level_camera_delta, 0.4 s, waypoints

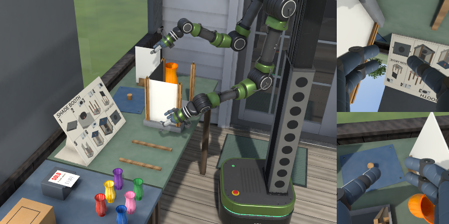R -68 973 2164, -64 67 39, 42 -12 90, 32, tips 0 -25 145, 12 24 146, -12 24 147. L -3 1154 1715, -62 56 56, -54 21 -81, 38, tips 0 28 145, 12 -27 146, -12 -27 147. Base. Camera 2123, 1 54 84, 100 -1 0

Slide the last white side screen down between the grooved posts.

R502528643503502514499t500500501i500499500m500500500 L500500500500500500499t500499500i500500500m500499500 B500500500
